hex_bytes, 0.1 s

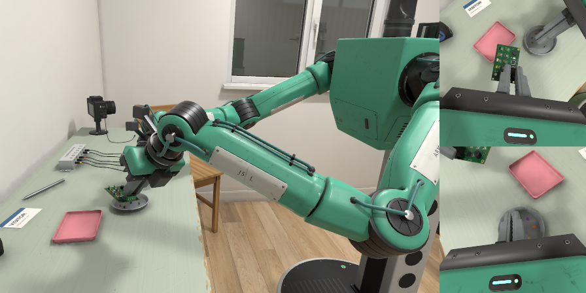R -208 363 701, -19 68 -71, -97 0 26, 2. L -169 294 584, -54 77 35, 69 17 70, 9. Camera 408, 2 31 95, 100 -5 0

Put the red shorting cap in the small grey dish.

7FF8017FF800800800F7080A7FE803800800800FFF
